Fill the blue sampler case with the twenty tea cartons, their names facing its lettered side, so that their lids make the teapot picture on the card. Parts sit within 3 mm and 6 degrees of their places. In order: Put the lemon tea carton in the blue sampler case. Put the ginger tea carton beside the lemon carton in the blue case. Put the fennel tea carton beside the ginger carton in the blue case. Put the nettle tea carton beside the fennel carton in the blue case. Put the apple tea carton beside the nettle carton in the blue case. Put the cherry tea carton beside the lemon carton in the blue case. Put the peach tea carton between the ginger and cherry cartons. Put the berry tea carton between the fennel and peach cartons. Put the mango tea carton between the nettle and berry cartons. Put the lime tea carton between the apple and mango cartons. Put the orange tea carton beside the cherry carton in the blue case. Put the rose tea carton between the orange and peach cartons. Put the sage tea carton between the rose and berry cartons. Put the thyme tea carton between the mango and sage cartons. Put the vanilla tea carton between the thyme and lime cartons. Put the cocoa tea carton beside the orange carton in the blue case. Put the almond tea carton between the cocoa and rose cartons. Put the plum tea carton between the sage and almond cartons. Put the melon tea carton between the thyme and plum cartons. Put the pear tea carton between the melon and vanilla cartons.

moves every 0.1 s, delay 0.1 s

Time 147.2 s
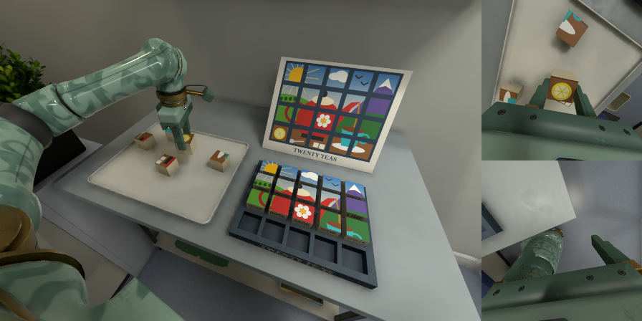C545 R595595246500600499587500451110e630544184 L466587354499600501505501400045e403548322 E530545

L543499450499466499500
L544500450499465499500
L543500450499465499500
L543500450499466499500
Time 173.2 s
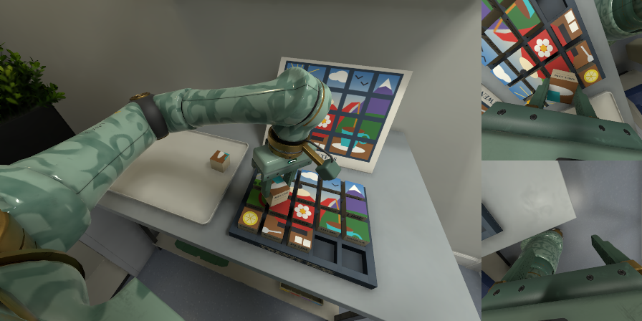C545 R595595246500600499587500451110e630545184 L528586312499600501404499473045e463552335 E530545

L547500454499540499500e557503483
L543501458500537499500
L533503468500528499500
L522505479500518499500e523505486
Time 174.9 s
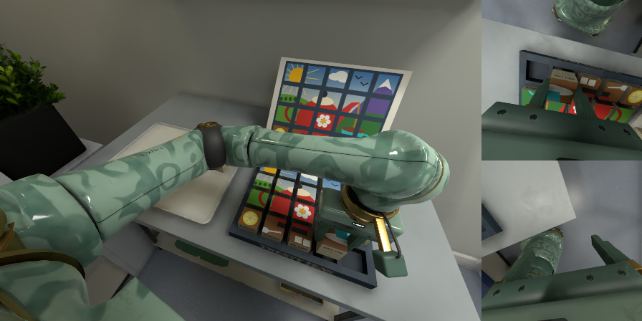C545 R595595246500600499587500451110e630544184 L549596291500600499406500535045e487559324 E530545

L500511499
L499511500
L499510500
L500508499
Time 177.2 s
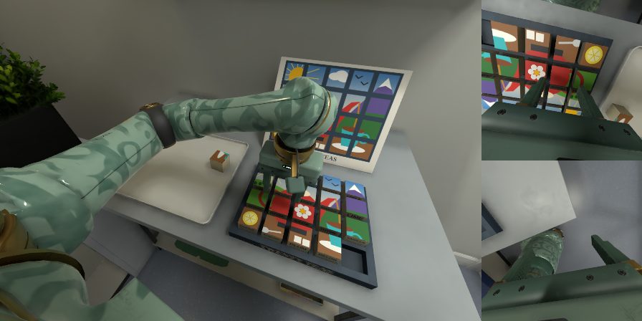C545 R595595246500600499587500451110e630544183 L521589321501600500408501539062e450556335 E530545

L453502550500502501500e449498497
L453503550500502501500
L454505549501502501500
L456508546501502501500
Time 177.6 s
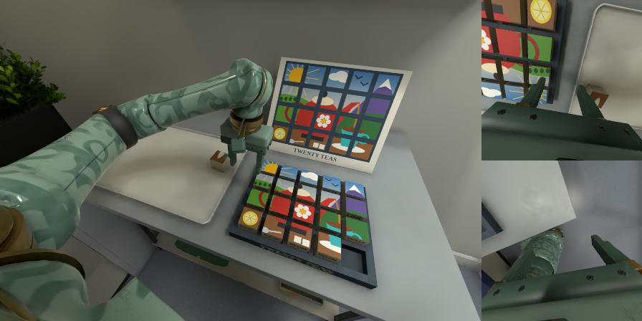C545 R595595246500600499587500451110e630545184 L501590343500600499409501542062e430557333 E530545

L464509538501502500500
L475508527
L486506514
L494503505
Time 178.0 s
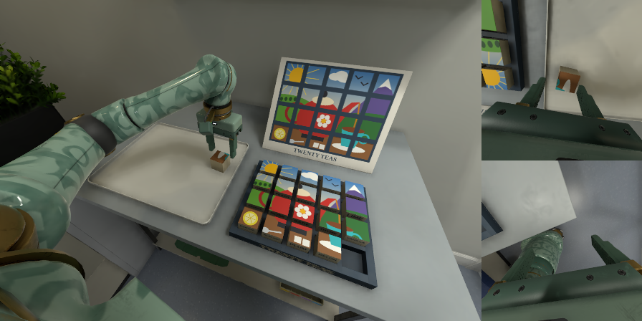C545 R595595246500600499587500451110e630544184 L487594358501600500410501544062e423560330 E530545

hold
L500500500
hold
hold
L499504499
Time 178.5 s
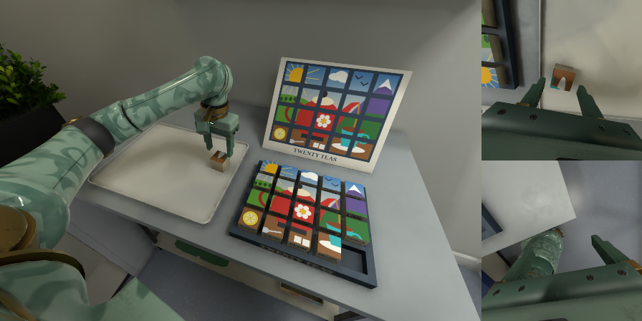C545 R595595246500600499587500451110e630545184 L486594358500600500410500544062e423560330 E530545

L498509499
L498516499
L499521499e501517495
L500518499
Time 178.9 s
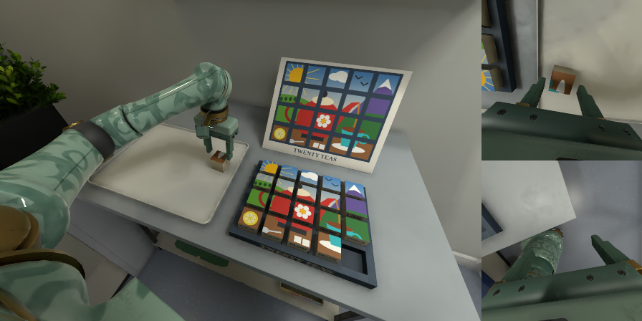C545 R595595246500600499587500451110e630545184 L486599358500600500410500544062e422563329 E530545

L500511499500500500478
hold
hold
L500499500
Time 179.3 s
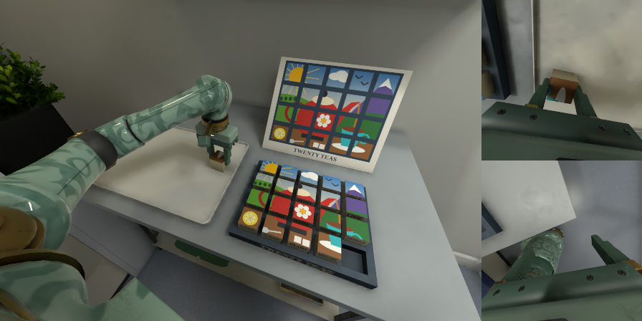C545 R595595246500600499587500451110e630544184 L486604358500600500410500544045e422567327 E530545

hold
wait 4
L500492499
L500483499
L502474498500499500500
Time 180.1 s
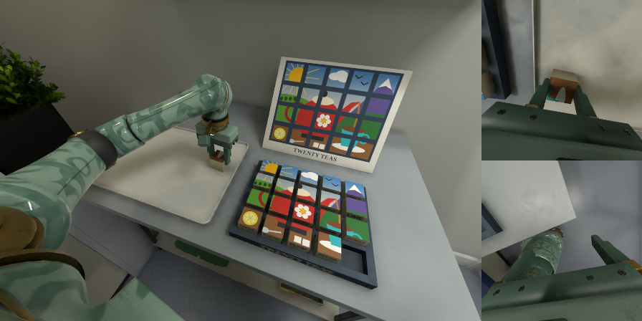C545 R595595246500600499587500451110e630544184 L486603358500600500410500544044e422566327 E530545

L506469494500496500500
L516469484500489500500
L528474473499483500500
L539484463499476500500
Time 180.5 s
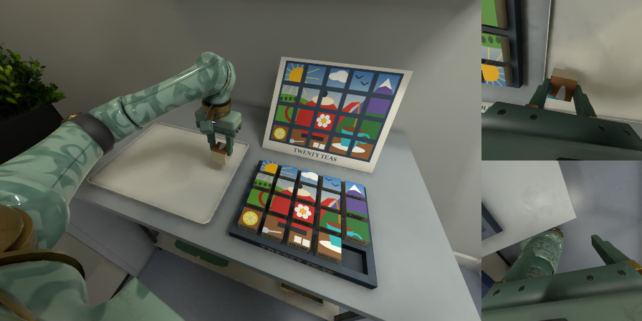C545 R595595246500600499587500451110e630544184 L491589353500600501406500533044e426554332 E530545

L546493456500471500500
L548498454500470500500e542488509
L549499453499469500500e547489507
L550500452499469499500e550487504
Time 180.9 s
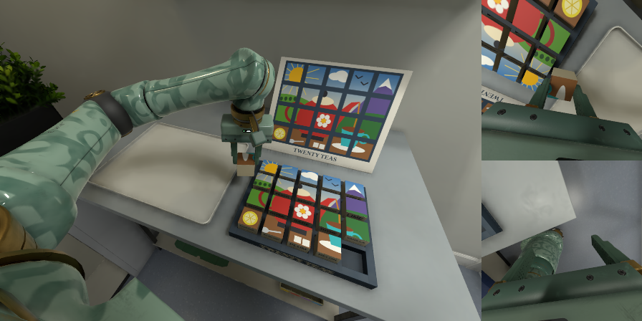C545 R595595246500600499587500451110e630544184 L508586337500600501400500497044e438549336 E530545

L550500453500469499500e553485500
L549499453500469499500e555485495
L549499452500469499500e557485489
L550499452500469499500e558484484
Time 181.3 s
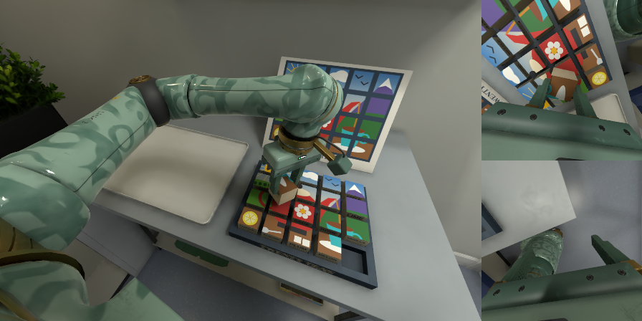C545 R595595246500600499587500451110e630544184 L530586317499600501413500451044e461542336 E530545

L550499453499469499500e557484479
L549500454499470499500e554486474
L545500458500472499500e547489472
L534502467500479498500
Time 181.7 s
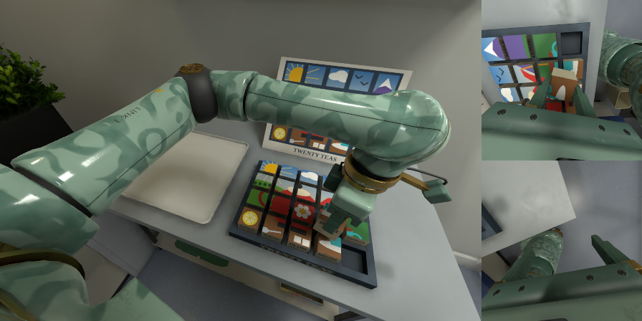C545 R595595246500600499587500451110e630544184 L554587294499600500449499414044e492533324 E530545

L522505478500486498500
L512506489500493499500
L504507495499498499500
L501506499
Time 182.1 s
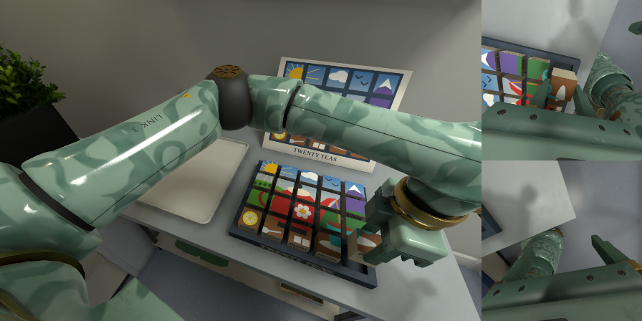C545 R595595246500600499587500451110e630544184 L562588287499600501465500406044e498533319 E530545

L500503500
hold
hold
hold
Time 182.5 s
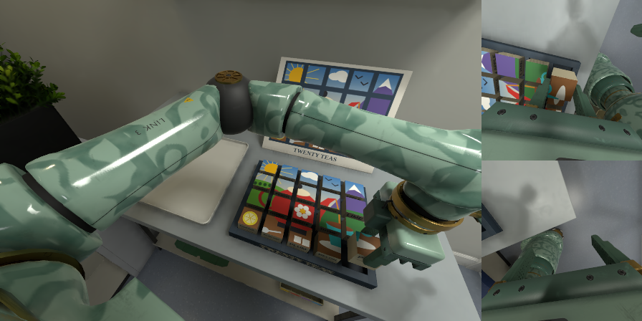C545 R595595246500600499587500451110e630544184 L563590286500600500466500406044e498535320 E530545

L500504500
L500509500
L500512500
L499512500
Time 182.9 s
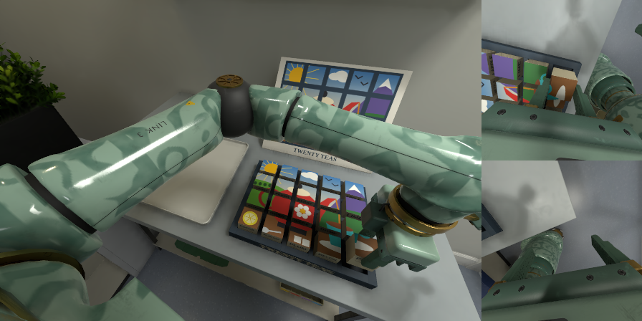C545 R595595246500600499587500451110e630544184 L563594286500600500466500406044e498537320 E530545

L499512500
L500511499
L500511499
L499510499
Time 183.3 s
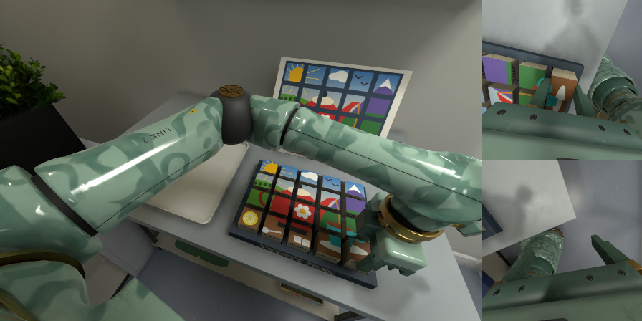C545 R595595246500600499587500451110e630544184 L563599286500600500465500406044e498541320 E530545

L499508500
L499506500500500500510
L500503499500500500504
L500501499
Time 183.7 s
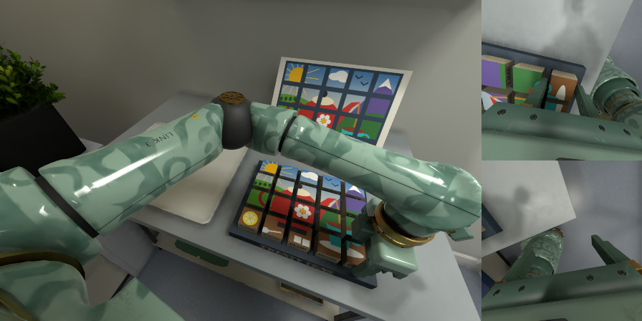C545 R595595246500600499587500451110e630544184 L563602286500600500465500406054e498543320 E530545

hold
hold
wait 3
L499495500
L499489500
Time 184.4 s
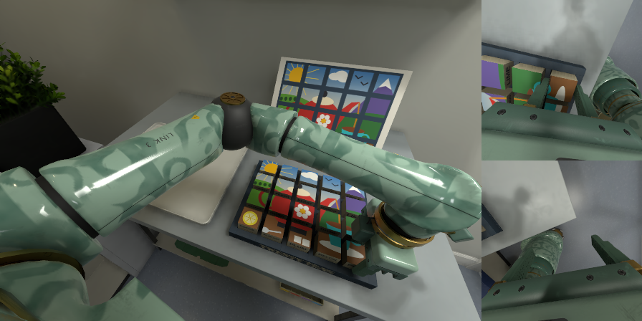C545 R595595246500600499587500451110e630544184 L563602286500600500465500406048e498542320 E530545

L500481500
L499475501
L494470503
L486466507500500500540
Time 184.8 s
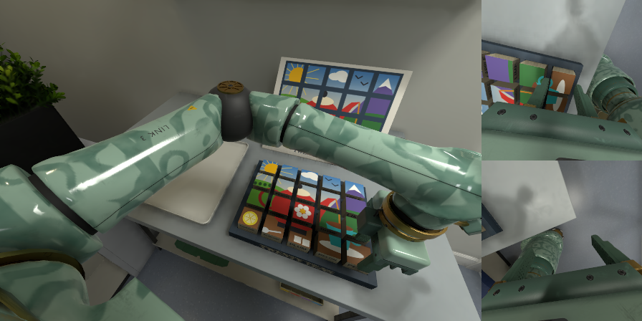C545 R595595246500600499587500451110e630544184 L562593287500600500465500406048e497535321 E530545

L471465514500500500540
L457466522500500501521e460479523
L446468528500500501500
L441472531
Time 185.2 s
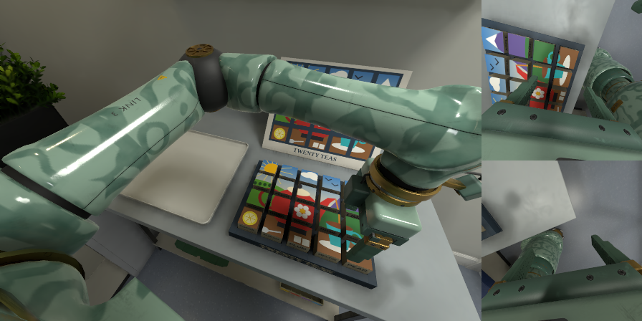C545 R595595246500600499587500451110e630544184 L548578294501600500465500406090e480525330 E530545

L439480531
L439487531
L439494532
L439498532e433509503
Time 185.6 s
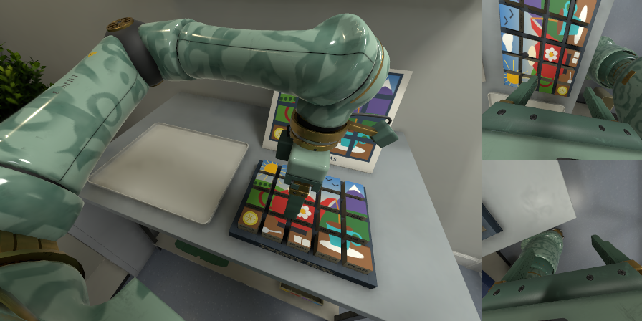C545 R595595246500600499587500451110e630544184 L525571306501600500465501406090e458521335 E530545

L439500531
L439501531
L440500530
L443500529
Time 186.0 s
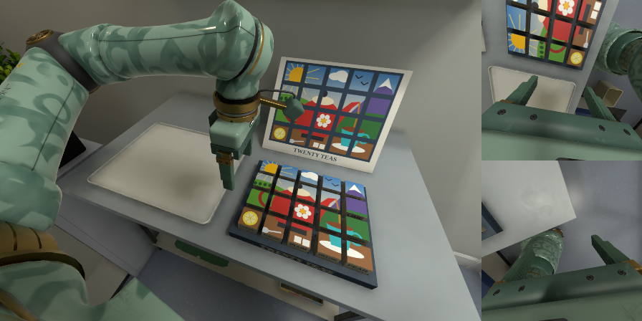C545 R595595246500600499587500451110e630544183 L495570321501600500465500406090e420527331 E530545

L454500523
L467501517
L482501509
L493500504
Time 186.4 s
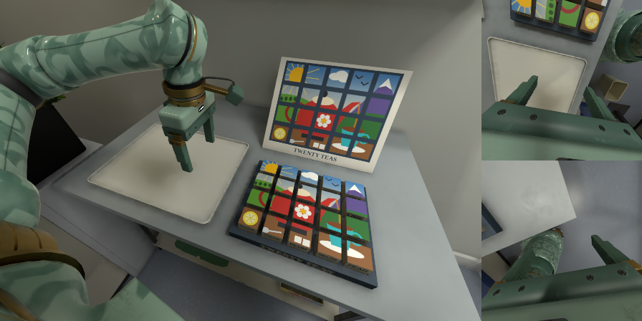C545 R595595246500600499587500451110e630544184 L477570330501600500465500406090e406530324 E530545

L498500501
L499500500
hold
hold
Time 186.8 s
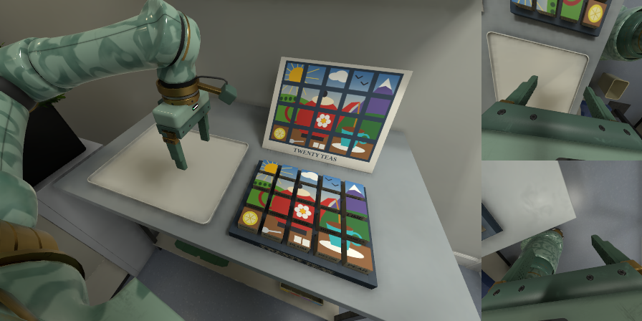C545 R595595246500600499587500451110e630544184 L476570331500600500465500406090e406530324 E530545

hold
hold
hold
hold
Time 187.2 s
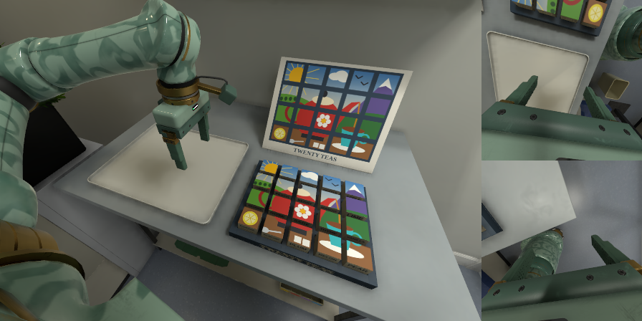C545 R595595246500600499587500451110e630544184 L476570331500600500465500406090e406530324 E530545

hold
hold
hold
hold
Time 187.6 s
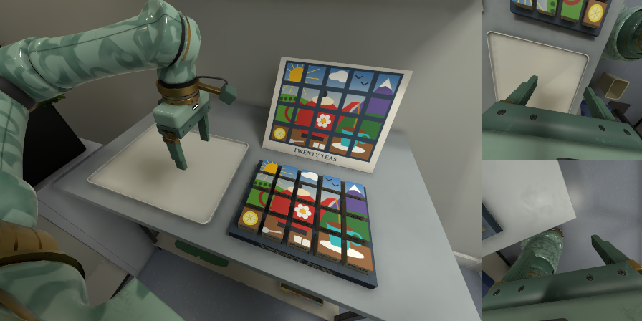C545 R595595246500600499587500451110e630544184 L476570331500600500465500406090e406530324 E530545

done
